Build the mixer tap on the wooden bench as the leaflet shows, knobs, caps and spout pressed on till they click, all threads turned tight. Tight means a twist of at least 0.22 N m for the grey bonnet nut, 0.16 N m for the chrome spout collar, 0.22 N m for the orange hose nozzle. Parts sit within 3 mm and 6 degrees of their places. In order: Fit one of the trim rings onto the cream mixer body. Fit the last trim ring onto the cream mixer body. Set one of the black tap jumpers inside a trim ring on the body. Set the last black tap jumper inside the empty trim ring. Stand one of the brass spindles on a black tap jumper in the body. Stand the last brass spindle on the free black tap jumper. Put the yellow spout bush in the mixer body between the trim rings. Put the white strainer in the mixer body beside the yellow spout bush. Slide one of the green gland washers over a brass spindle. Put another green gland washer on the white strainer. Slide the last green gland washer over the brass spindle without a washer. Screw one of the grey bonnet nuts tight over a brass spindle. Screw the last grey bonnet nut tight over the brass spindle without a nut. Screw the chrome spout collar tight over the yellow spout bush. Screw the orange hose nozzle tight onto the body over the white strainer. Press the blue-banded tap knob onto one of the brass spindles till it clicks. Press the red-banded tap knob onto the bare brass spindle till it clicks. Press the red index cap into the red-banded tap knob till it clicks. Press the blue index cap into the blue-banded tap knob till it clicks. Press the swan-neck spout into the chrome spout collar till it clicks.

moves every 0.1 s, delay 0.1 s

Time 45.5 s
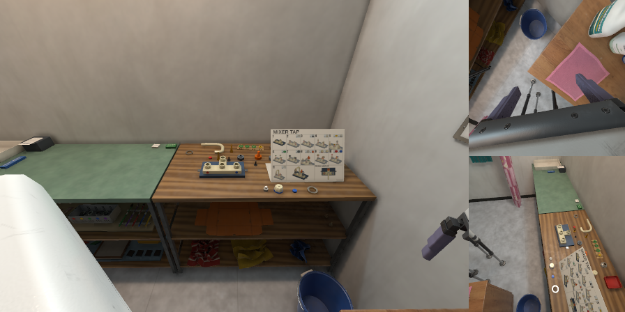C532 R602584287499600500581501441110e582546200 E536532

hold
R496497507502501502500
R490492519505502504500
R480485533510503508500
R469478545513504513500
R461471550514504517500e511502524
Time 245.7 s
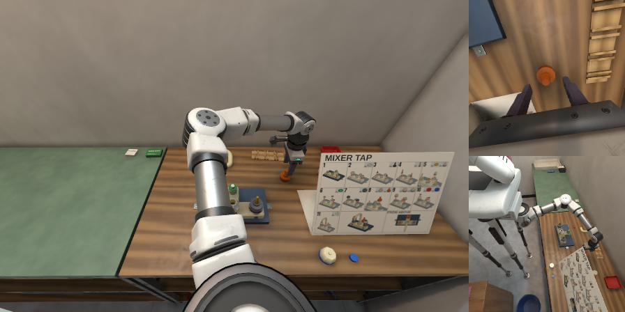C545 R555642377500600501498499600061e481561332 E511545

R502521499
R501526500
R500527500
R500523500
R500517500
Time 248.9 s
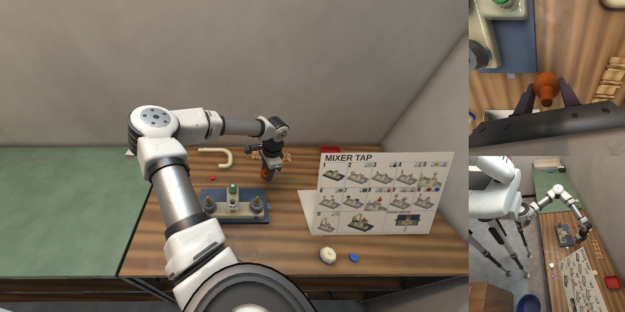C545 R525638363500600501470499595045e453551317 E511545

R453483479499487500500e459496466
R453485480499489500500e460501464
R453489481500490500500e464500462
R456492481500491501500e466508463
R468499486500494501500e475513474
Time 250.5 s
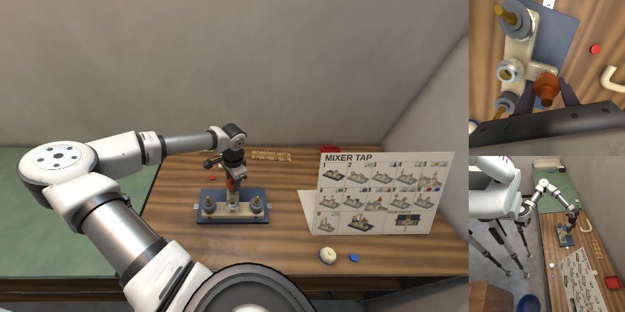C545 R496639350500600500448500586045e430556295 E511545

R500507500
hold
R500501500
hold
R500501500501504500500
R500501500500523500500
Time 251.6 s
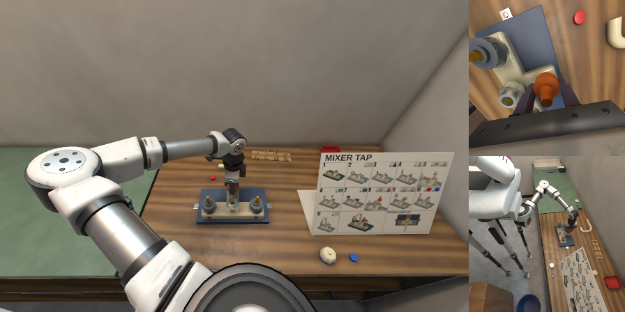C545 R496641350501600501528499596045e429559295 E511545

R499501501500557500500
R499501501500556501500
R499501501500556501500
R499501501500557500500
R499501501500557500500
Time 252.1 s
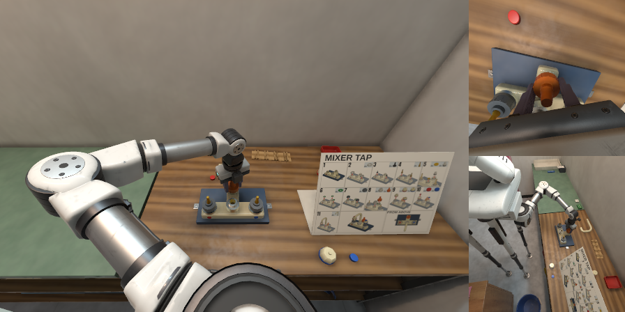C544 R496641350501600501596499526045e428561295 E511545

R499501502500557501500
R499501502500557501500
R500501502500553500511
R500501502501534500500
hold
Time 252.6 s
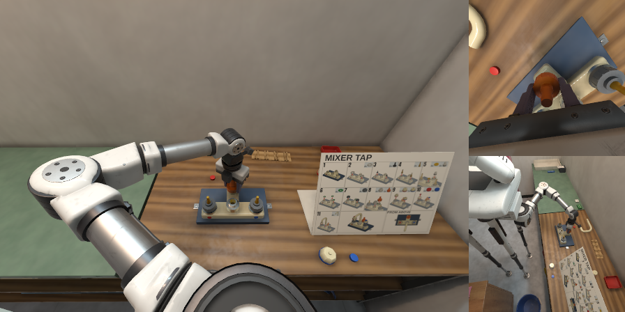C544 R496641350501600500576499435046e427563294 E511545

hold
hold
hold
R500500500500477500500
R500500500500454500500
R500500500500444500500
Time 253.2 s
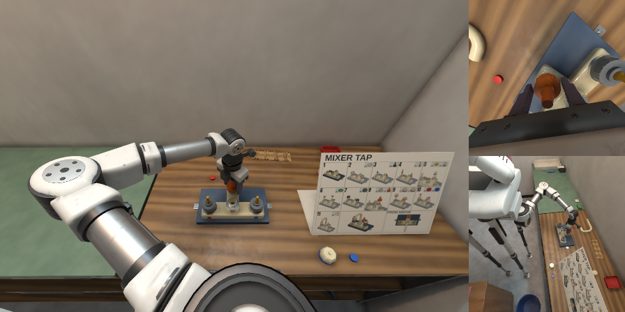C545 R496641350501600501586500449056e428562294 E511545

R499500499500444500500
R499500499500443500500e500500500
R500500500500443500500
R500500500500443499500
R500500500500443499500
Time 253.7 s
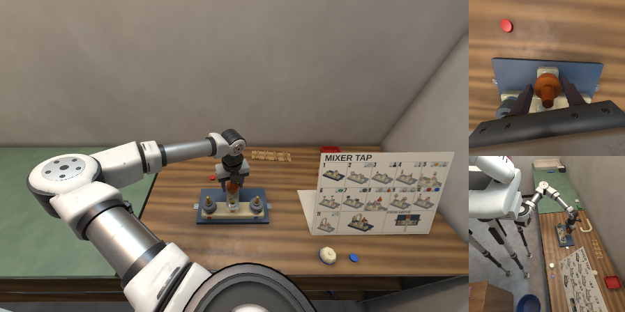C545 R496642350500600501588499548056e428561295 E511545

R500499499500443500500
R501499500500444500500
R501500500500444500500
R500500500500443500500
R500500500500443500500
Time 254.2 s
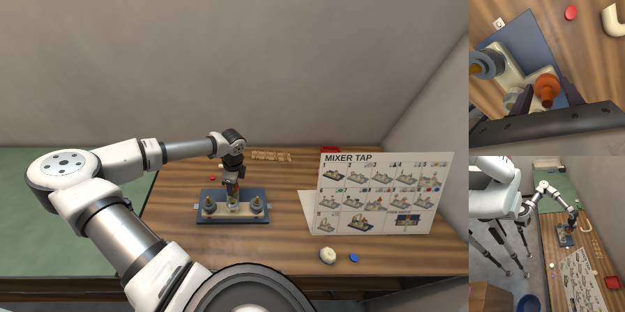C545 R496641350500600501503499600056e429558295 E511545

R500500500500443499500
R500500500501443500500
R500500500501443500500
R501500500500444500500
R500500500500443499500
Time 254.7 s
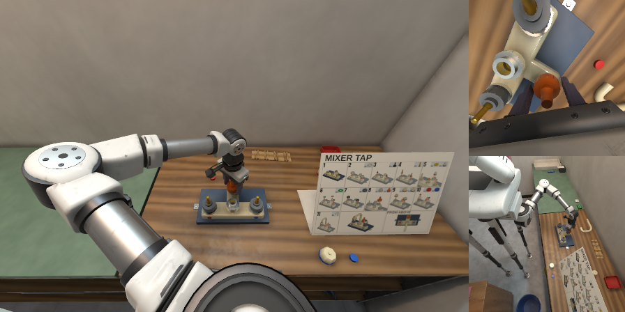C545 R496641350500600501415500553056e430555296 E511545

R500500500500443500500
R500500500500443500500
R500499500500443500500
R500499500501443500500
R500500500501444500500
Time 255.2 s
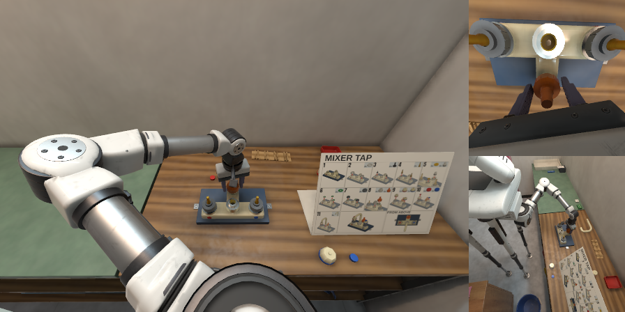C545 R496641350500600500412501453056e432550296 E511545

R500500500500444500500e500500500
R500500501500443500500e496511500
R500500501500443500460
R499500500500443500460
R500500500500447500460
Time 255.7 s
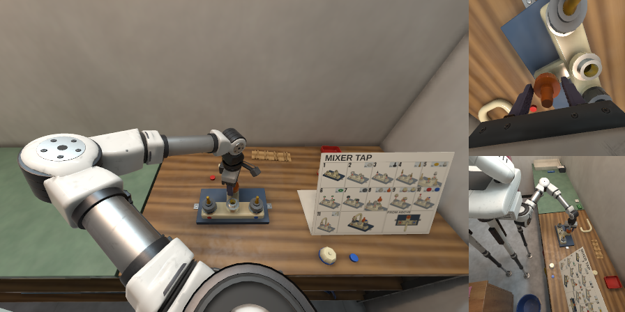C545 R496641350500600501495501400056e432550296 E511545

R500500500500466500500
R500500500500487500460
R500500500501498500490
R500500500501504500490e498504499
R500500501500524500490
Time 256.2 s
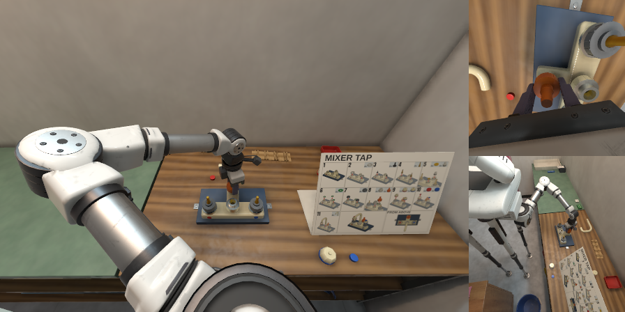C545 R496641350500600501535500406046e432549296 E511545

R500500501500545500500
R500500500500555500500
R500500500500557500500
R500500500500557500500
R500500500500557500500
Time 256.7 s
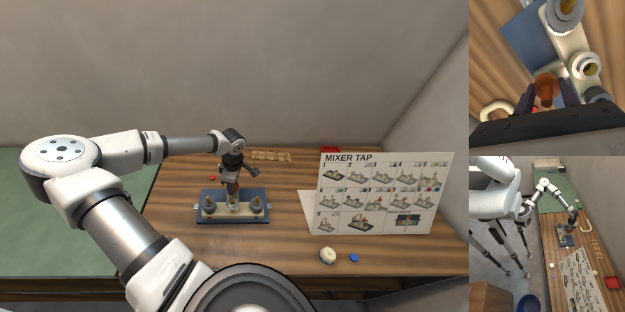C545 R496641350500600501453501412046e431553295 E511545

R500500500500557500500
R500500500500557500500
R500500500500557500500
R500500500500557500500
R500500500500557501500e497510500
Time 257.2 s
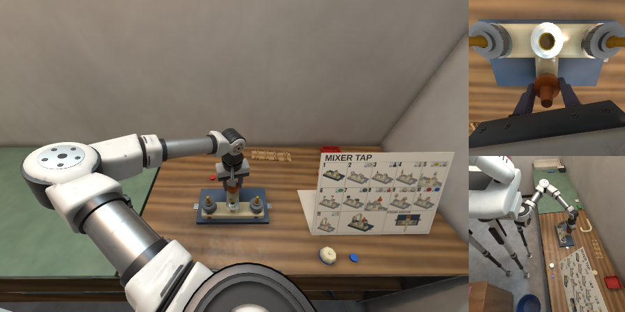C545 R496641350501600501400501496046e429557295 E511545

R500500500500557501500
R499500500500557501500
R499500500500557501500
R499500500500557501500
R499500500500557501500
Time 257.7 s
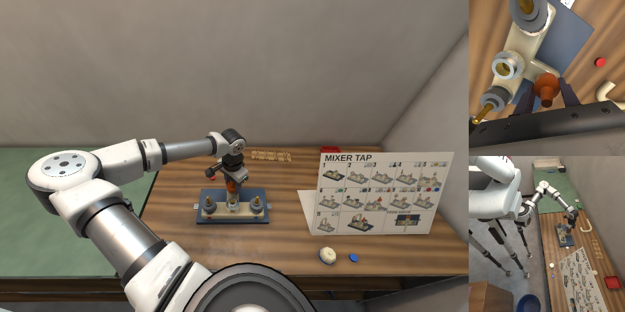C545 R496641350501600501446500584046e428561295 E511545

R499500500500557501500
R499500500500557501500
R499500500500557501500
R499500501500557500500
R499500501500557500500
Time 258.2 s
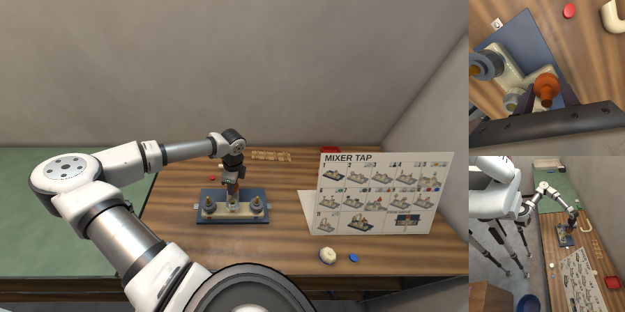C545 R496642350501600500546499589046e428562295 E511545

R499500501501557500500
R499500501501557500500
R499500501501557500500
R500500501501557500500
R500499501500557500500e499506500
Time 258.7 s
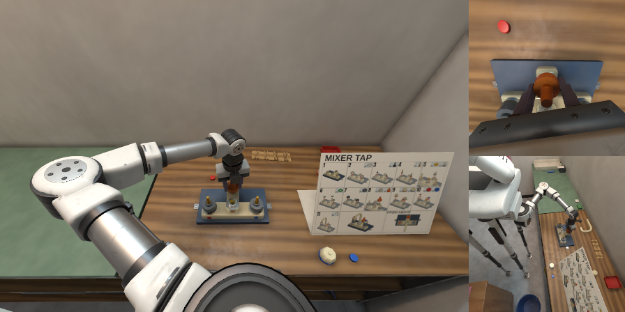C545 R496642350501600500599499516046e427564295 E511545

R500499501500557500500
R500499501501553500510
R500499501501534500500
hold
hold
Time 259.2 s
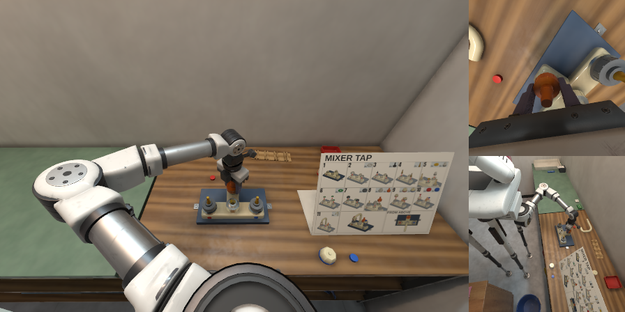C545 R496642350501600501572500431050e427566294 E511545

R500500500
R500500500500500500500
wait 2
R500500500500477500500
R500500500500454500500
R500500500500444500500
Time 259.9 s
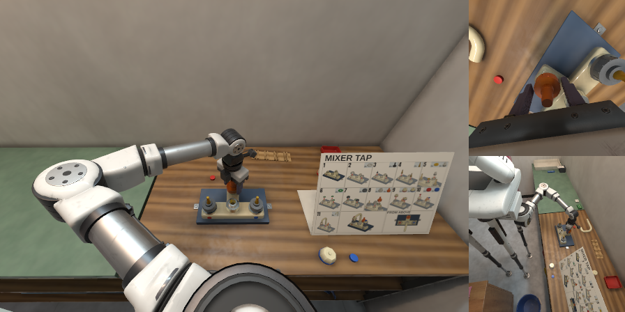C545 R496641350501600501585500448056e427565295 E511545

R500501500500443500500
R500501500500443500500
R500500500500443499500
R500500500500443499500
R499500500500443500500
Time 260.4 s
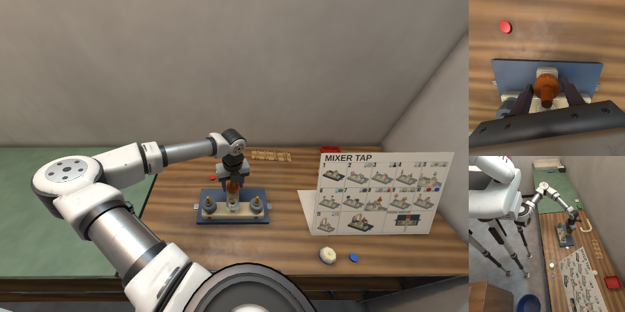C545 R496642350501600501588499547056e428563295 E511545

R500500500500443500500e500500500
R500500500500443500500
R500500500500443500500
R500500500500443500500
R500500500501443500500
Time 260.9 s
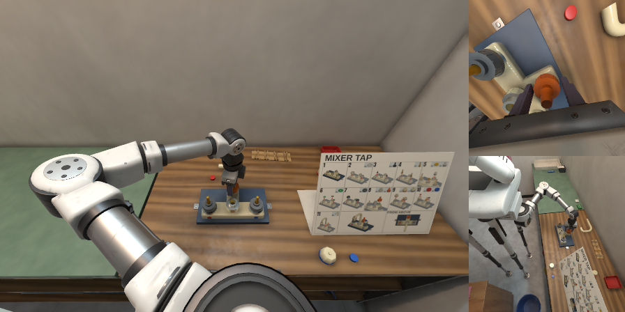C545 R496642350500600500514500599056e428562295 E511545

R500500500501443500500
R500500500500443500500
R500500500500443499500
R500500500500443499500
R500500499500443500500
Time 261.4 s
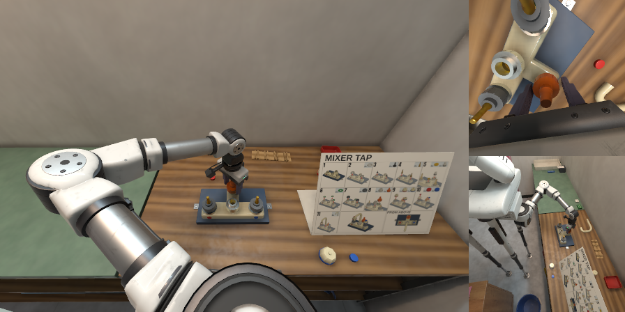C545 R496642350501600501415500553056e429559295 E511545

R500500500500444500500
R500500500500444500500
R500499500500443500500
R500499500500443500500e501496500
R500500500500443500500
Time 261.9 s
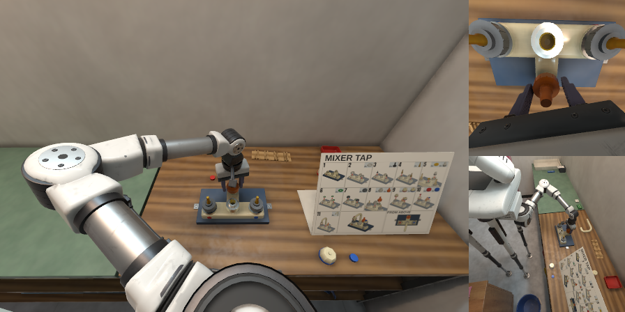C545 R496641350501600501411501454056e430555295 E511545

R499501500500443500500
R500500500500443500500
R500500500500443500460
R500500500500443500460
R500500500500447500460
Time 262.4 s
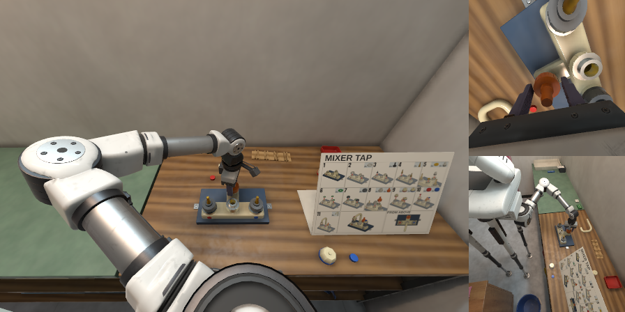C545 R496642350501600501495501400056e431551296 E511545

R500500500500466500500
hold
R500500501501498500490
R500500501501504500490
R500500501500523500490e497507499
